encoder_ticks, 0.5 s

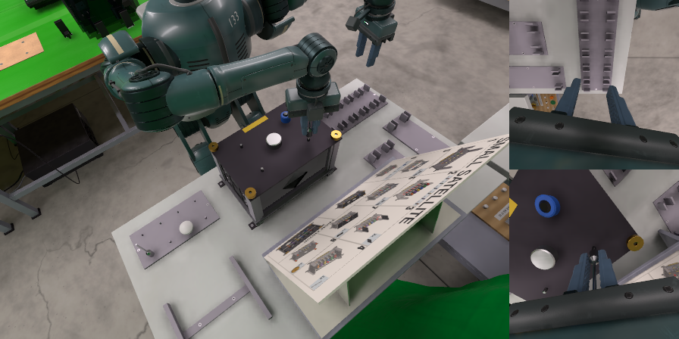R joints 112 3 -99 86 -67 84 110, 409 68 223, 0 0 -100, 50 86 0, 15. L joints 109 84 -87 125 -75 106 -60, 320 351 237, 0 0 -100, -97 23 0, 42. Torso joints 364. Base. Camera 731 -255 763, -49 23 -84, 57 81 -11
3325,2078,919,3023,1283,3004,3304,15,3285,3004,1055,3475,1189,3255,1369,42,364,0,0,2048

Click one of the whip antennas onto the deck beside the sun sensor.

3316,2076,894,3034,1275,2975,3308,0,3284,3005,1055,3475,1189,3254,1369,42,365,0,0,2048
